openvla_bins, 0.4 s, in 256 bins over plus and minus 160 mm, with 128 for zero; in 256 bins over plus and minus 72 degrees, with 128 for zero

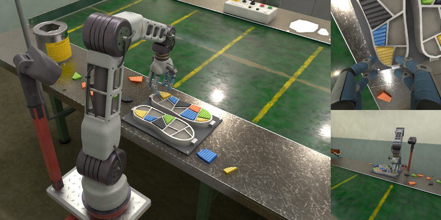R -19 -93 1424, -4 77 64, -77 39 -51, 40, tips 19 -28 147, 18 29 147, -18 28 147, -18 -28 147. Camera 879, 2 -78 -62

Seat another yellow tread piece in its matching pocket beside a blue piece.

128 128 128 135 125 132 21 128 136 128 128 117 128 128 120 128 128 139 128
